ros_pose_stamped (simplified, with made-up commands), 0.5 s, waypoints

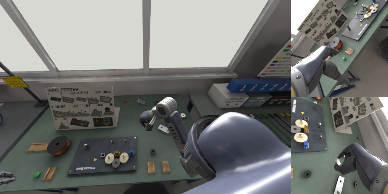R 351 -207 117, -14 -5 -99, 90 40 -15, 12, tips 15 27 124, 15 63 126, 7 45 63, -10 43 56, -22 41 51. L 403 438 133, 0 0 -100, -62 78 0, 96, tips 15 12 123, 21 -106 124, 4 -106 125, -13 -107 122, -28 -104 102. Base. Head -32 43. Camera 103 -43 647, 62 -38 -69, -52 -85 0
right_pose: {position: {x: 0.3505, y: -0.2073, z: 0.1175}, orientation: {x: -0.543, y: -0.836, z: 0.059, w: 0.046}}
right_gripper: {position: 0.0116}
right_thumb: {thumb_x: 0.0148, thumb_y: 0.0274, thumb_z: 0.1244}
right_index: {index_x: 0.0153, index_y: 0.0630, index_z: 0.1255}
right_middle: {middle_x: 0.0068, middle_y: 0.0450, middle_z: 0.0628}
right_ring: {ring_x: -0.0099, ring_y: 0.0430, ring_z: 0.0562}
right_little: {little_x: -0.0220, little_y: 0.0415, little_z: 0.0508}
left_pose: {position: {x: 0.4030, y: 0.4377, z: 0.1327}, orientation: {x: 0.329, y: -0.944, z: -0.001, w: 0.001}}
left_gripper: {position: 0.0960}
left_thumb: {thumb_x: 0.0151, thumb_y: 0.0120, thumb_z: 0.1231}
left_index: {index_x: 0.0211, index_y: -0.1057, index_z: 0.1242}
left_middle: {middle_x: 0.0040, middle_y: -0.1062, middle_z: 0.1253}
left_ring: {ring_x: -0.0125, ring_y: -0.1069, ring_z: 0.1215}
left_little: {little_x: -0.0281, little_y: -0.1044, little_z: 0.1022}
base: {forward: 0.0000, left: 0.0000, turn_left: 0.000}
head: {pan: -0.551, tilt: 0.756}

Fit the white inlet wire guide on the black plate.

right_pose: {position: {x: 0.3518, y: -0.2099, z: 0.1169}, orientation: {x: -0.470, y: -0.861, z: -0.034, w: 0.191}}
right_gripper: {position: 0.0000}
right_thumb: {thumb_x: 0.0150, thumb_y: 0.0348, thumb_z: 0.1226}
right_index: {index_x: 0.0162, index_y: 0.0561, index_z: 0.1236}
right_middle: {middle_x: 0.0060, middle_y: 0.0450, middle_z: 0.0637}
right_ring: {ring_x: -0.0099, ring_y: 0.0430, ring_z: 0.0572}
right_little: {little_x: -0.0210, little_y: 0.0415, little_z: 0.0518}
left_pose: {position: {x: 0.4029, y: 0.4379, z: 0.1325}, orientation: {x: 0.329, y: -0.944, z: -0.001, w: 0.001}}
